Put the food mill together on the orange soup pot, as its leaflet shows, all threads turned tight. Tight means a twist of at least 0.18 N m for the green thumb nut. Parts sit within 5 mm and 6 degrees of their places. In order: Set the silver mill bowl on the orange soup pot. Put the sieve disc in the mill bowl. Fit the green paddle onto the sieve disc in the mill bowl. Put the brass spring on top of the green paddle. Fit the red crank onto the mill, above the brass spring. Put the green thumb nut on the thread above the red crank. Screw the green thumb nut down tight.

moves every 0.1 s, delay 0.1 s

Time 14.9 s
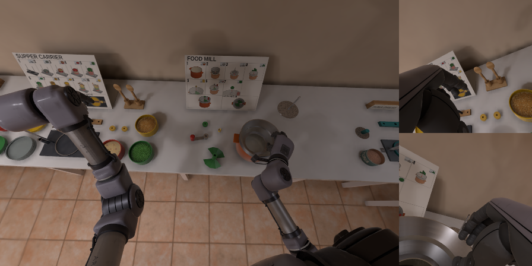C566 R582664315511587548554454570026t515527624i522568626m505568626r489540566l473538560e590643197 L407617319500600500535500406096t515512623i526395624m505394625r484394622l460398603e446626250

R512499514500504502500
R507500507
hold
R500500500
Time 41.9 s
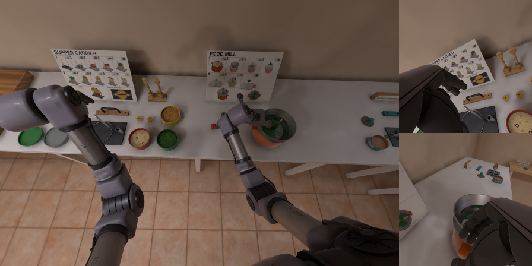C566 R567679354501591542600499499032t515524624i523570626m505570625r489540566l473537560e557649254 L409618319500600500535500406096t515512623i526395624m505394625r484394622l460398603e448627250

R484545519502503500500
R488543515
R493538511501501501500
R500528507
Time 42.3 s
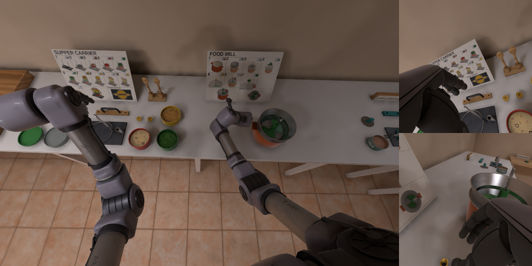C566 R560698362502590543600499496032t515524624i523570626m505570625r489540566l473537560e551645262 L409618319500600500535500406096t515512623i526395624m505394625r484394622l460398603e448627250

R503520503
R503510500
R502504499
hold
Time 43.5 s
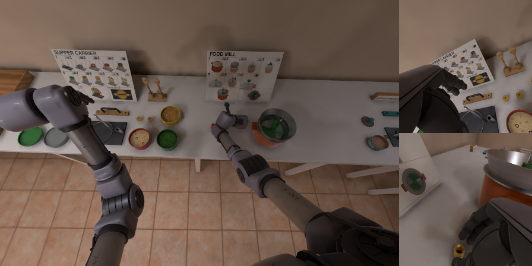C566 R561715368502590543600500495028t515525624i522567625m505568625r489540566l473537559e548637276 L409618319500600500535500406096t515512623i526395624m505394625r484394622l460398603e448627250

Rt500503500i500499500m500499500l500500501
Rt500498501i500502501m500501501r500500501
hold
Rt500500501i500499500m500499500
Rt500504500i500495500m500495500
R500501500t500506500i499494500
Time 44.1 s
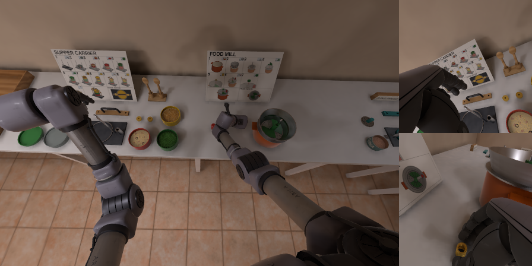C566 R561716368502590543600500496025t515527625i522567626m505567625r489540566l473537560e547635278 L409618319500600500535500406096t515512623i526395624m505394625r484394622l460398603e448627250

Rt500506500i499494500m500495500
R500500500t500505500i499494500m500495500
Rt500505500i499494500m500495500
Rt500500499i500499499m500495500
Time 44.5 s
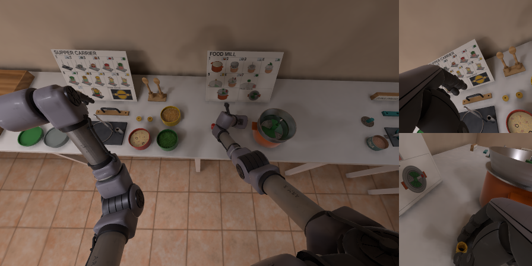C566 R561716368502590543600500496013t515532625i522561626m505561625r489540566l473537560e547635279 L409618319500600500535500406096t515512623i526395624m505394625r484394622l460398603e448627250

Rt500503499i500498499m500499500
Rt501508498i500494498m500499499r500500499l500500499
Rt501510498m500499499r500500497l500500497
Rm500498499
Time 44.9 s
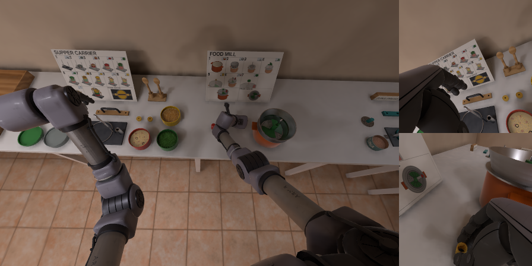C566 R561716368502590543600500496012t515532625i522559626m505558625r489540566l473537560e547635278 L409618319500600500535500406096t515512623i526395624m505394625r484394622l460398603e448627250

Rt501508498r500500497l500500497
Rr500500497l500500498
Rl500501498
Rr500501498l500501498
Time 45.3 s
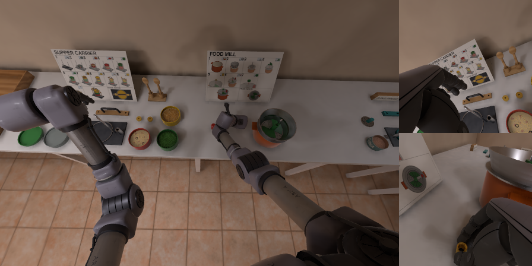C566 R561716368502590543600500496011t515533625i522559626m505559625r489540562l473538556e547635278 L409618319500600500535500406096t515512623i526395624m505394625r484394622l460398603e448627250

R500499500t501509497i499493498m500497498r500501498
R498491501t501513496i499491497m500495498r500501498l500501498
R496480503r500501497
R496467503l500501498
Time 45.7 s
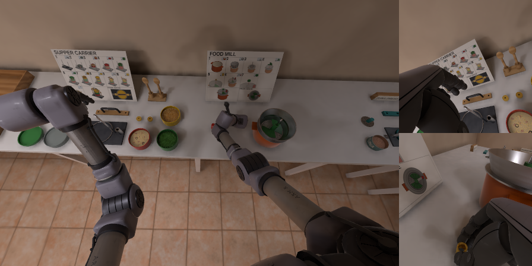C566 R561714368502590543600500496010t515533625i521559626m505558625r488541559l473539553e547636277 L409618319500600500535500406096t515512623i526395624m505394625r484394622l460398603e448627250

R499457500t502513496r500501498
R506450496500498500500
R513447493500496500500
R521449490500495499500
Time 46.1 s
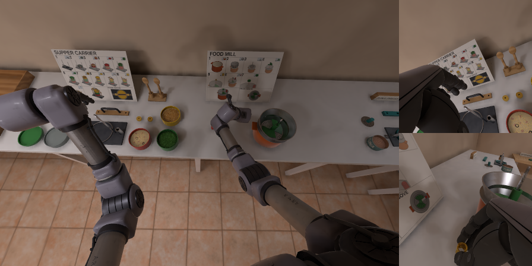C566 R562695368500590543600501497010t514534624i521559626m505558625r488542557l472540552e550642269 L409618319500600500535500406096t515512623i526395624m505394625r484394622l460398603e448627250

R527451487500495499500
R532457483500495500500
R537460481500495500500
R541465479500495499500
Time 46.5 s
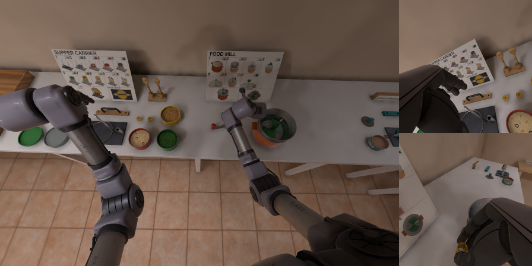C566 R573675362497590543600501505010t515534624i521559626m505558625r488543557l472540552e560647261 L409618319500600500535500406096t515512623i526395624m505394625r484394622l460398603e448627250

R543470479500495499500
R546475476500495500500t502511497i499492498m500496498r500501499l500501499
R547481476500496500500t502510497i499493498m500497498
R543490477499496500500m500497499
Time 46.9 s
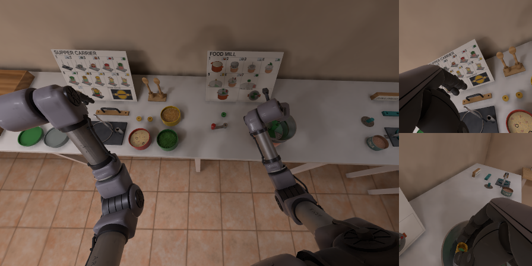C566 R592663352494590543599500512010t515534625i521559626m505558625r488543556l472540551e582648254 L409618319500600500535500406096t515512623i526395624m505394625r484394622l460398603e448627250

R536499481499497500500
R524508487r500499500
R513512493
R504509498
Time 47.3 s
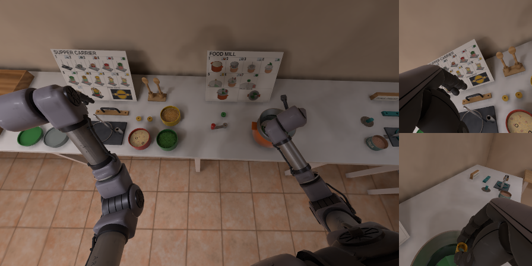C566 R605664345493590542599500516010t515533624i521559626m505558625r488543556l472541551e607641245 L409618319500600500535500406096t515512623i526395624m505394625r484394622l460398603e448627250

hold
hold
hold
R500501500500500499500
R499502500497500497500
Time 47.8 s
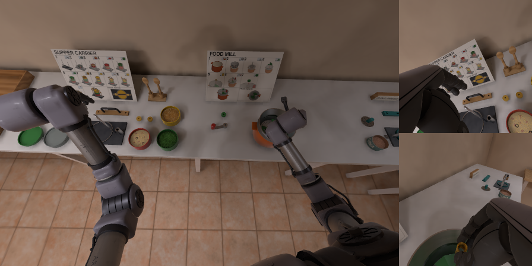C566 R605666345493590542599500516010t515533624i521559626m505558625r488543556l472541551e608641244 L409618319500600500535500406096t515512623i526395624m505394625r484394622l460398603e448627250

R498504501495500495500
R499505501495500496500
R500506500
R501506500
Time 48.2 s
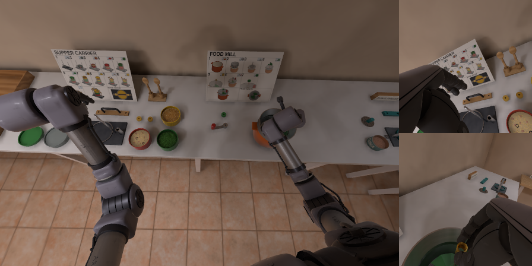C566 R605667345498593537599496516010t515533624i521559626m505558625r488543556l472541551e603643246 L409618319500600500535500406096t515512623i526395624m505394625r484394622l460398603e448627250

R500506500
R500506500
R500506500
R500504500
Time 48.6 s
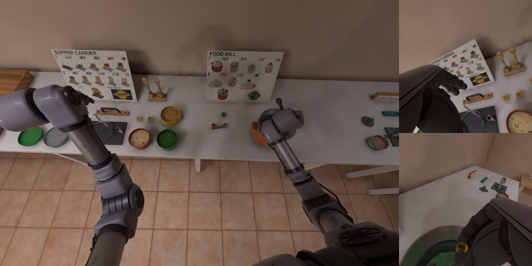C566 R605670345498593537599496516010t515533624i521559626m505558625r488543556l472541551e602644245 L409618319500600500535500406096t515512623i526395624m505394625r484394622l460398603e448627250

hold
hold
R500508500
R500516500
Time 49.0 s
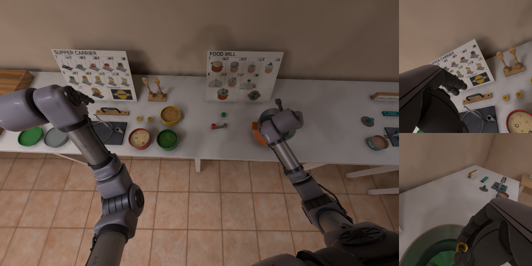C566 R605671345498593537599496516010t515533624i521559626m505558625r488543556l472541551e602644245 L409618319500600500535500406096t515512623i526395624m505394625r484394622l460398603e448627250

R500523500
R500524500
R499522499t502511497i499492497m500496498
R499515499
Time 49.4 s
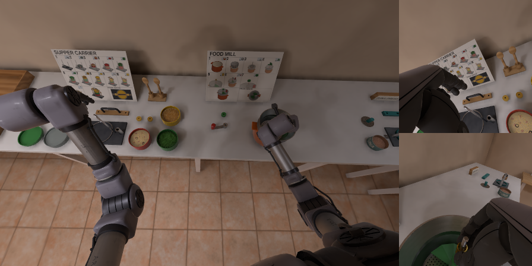C566 R605680345498593537599496516010t515533624i521559626m505558625r488543556l472541551e599646243 L409618319500600500535500406096t515512623i526395624m505394625r484394622l460398603e448627250

R499508500
Rt502512497
hold
hold
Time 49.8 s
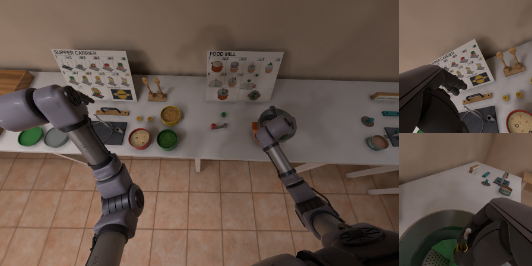C566 R605683345498593537599496516010t515533625i521559626m505558625r488543556l472541551e597647242 L409618319500600500535500406096t515512623i526395624m505394625r484394622l460398603e448627250

R500499500t501506498i500496499m500498499
R501498500t500500499i500499500m500499500
R501497500t500499500i500501500m500501500
R500495499
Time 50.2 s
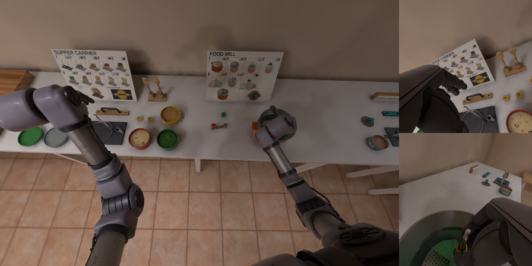C566 R605683345498593537599496516012t515532625i522560626m505558625r488543556l472541551e597647242 L409618319500600500535500406096t515512623i526395624m505394625r484394622l460398603e448627250

R500489496t500499500i500501500m500502500
R500480493i500501500
R497468492500499500500t500496500i500505500m500505500
R492460492500498500500t500493500i501509499m500508500r500498505l500498504
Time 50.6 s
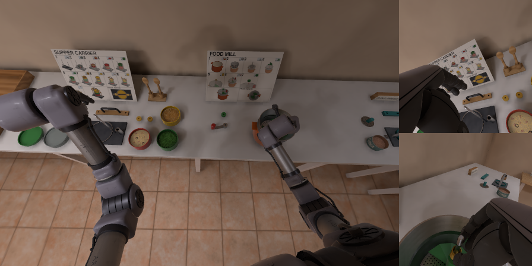C566 R605677343498593537599496516015t515531625i522561626m505560625r488543556l472541551e600646242 L409618319500600500535500406096t515512623i526395624m505394625r484394622l460398603e448627250

R482461493500496500500t500491500i501510499m500511500r500499505l500499504
R470469495500494501500t500490499i501510499m500511500r500500506l500499504
R457485498501493502500t500494500m500508500r500499506l500499504
R449499502501492501500l500499504
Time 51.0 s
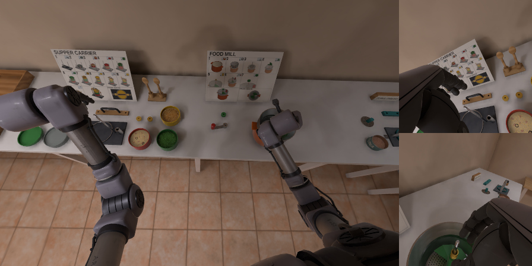C566 R596662340495593537597496522037t515520624i523573625m505573625r488541562l473539555e599646243 L409618319500600500535500406096t515512623i526395624m505394625r484394622l460398603e448627250

R446514505501491501500t500499500r500499503l500499503
R448522507501491501500l500499502
R453529508501491502500
R455533510501491502500
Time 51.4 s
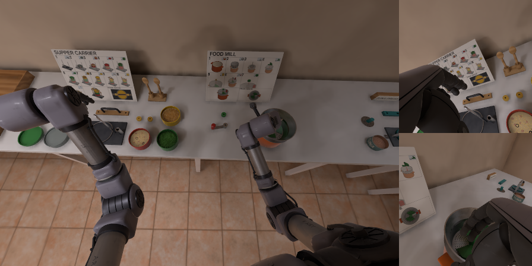C566 R573668342489592537594498534042t515519624i523575625m505575625r489540566l473538559e574653241 L409618319500600500535500406096t515512623i526395624m505394625r484394622l460398603e448627250

R459536511501491502500
R461539512501491502500
R465542513501491502500
R470543514501491501500
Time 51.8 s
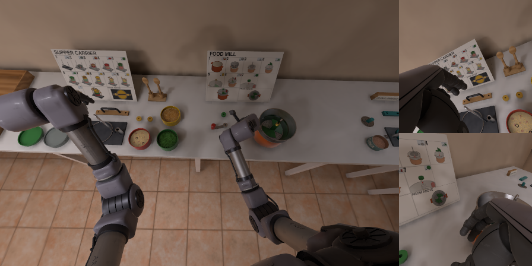C566 R556684347482592536589499546042t515519624i523575625m505575625r489540566l473537559e559653238 L409618319500600500535500406096t515512623i526395624m505394625r484394622l460398603e448627250

R476542514501493501500
R482536513501495501500
R489528510
R494520507
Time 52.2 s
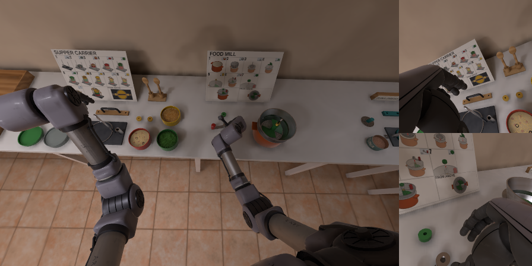C566 R545700353478591535584500555042t515519624i523575625m505575625r489540566l473537559e553652242 L409618319500600500535500406096t515512623i526395624m505394625r484394622l460398603e448627250

R499511504
hold
R501500500
hold
